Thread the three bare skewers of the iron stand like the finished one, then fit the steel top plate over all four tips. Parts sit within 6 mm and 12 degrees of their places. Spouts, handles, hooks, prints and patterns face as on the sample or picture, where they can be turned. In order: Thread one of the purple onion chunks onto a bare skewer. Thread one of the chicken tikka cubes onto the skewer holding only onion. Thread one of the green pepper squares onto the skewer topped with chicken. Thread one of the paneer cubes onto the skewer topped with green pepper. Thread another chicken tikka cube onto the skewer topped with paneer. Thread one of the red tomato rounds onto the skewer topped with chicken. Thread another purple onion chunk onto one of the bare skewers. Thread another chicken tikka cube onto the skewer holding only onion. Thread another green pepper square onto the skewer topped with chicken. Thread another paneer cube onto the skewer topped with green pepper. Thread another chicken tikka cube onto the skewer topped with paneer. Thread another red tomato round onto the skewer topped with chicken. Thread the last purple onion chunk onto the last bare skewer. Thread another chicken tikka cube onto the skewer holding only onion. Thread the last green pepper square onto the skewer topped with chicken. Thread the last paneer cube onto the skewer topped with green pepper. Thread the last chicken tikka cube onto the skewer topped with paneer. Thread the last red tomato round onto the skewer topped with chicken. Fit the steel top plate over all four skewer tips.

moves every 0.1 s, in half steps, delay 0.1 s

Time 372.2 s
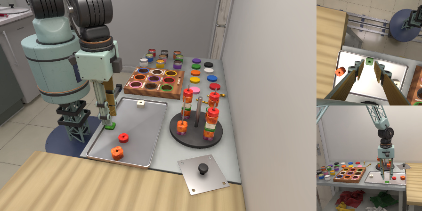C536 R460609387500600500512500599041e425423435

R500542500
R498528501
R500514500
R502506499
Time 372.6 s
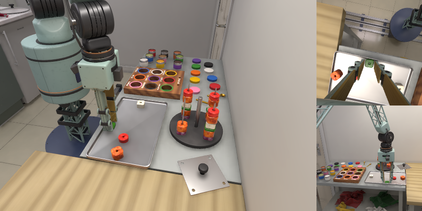C536 R459616387500600500512500599041e428427432

hold
R500500500500500500488
hold
R500500500
hold
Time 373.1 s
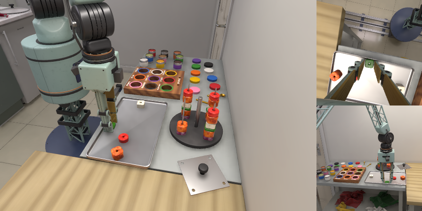C536 R459617387500600500512500599041e428427431

hold
hold
hold
R500500500500500500497
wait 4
R503482500
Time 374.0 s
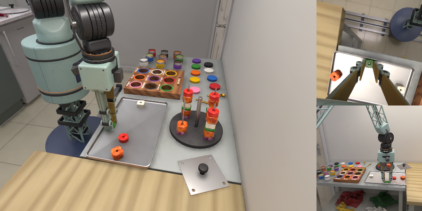C536 R459617387500600500512500599031e428427431

R510462498500502500500
R535444495500504500500
R564438490500504500500
R582436489501506502500
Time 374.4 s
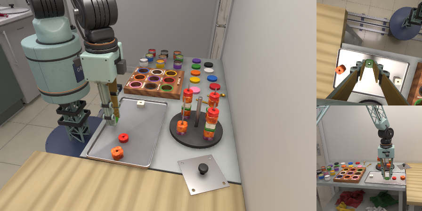C536 R467606386500600500514500599031e428423438

R590434489501506502500
R593438486500506500500
R593440486
R593442486500504497500
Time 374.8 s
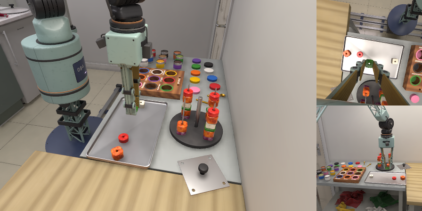C536 R484594384499600500518500598031e432421443

R595444485500506497500
R597446486500506497500
R597450486499506498500
R596454487499506498500
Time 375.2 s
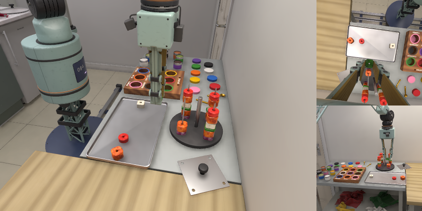C536 R504581381499600500522500598031e439423446

R590462486
R571480490500504497500
R548496491
R524506496499502496500
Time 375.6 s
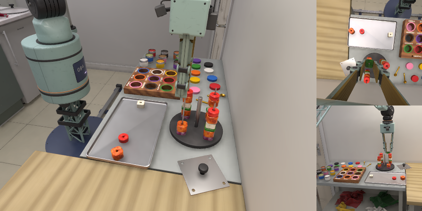C536 R521574378498600501525500597031e447428447

R510510498
hold
hold
hold
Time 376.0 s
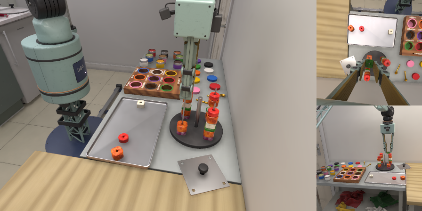C536 R523576378500600500526500597031e449430446

hold
R501510502
R501518502
R502524499
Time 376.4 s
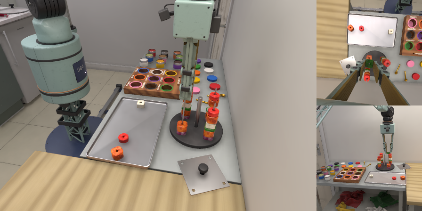C536 R523578378500600500526500597031e449431446

R502526499
R500544500
R500568500
R500586500
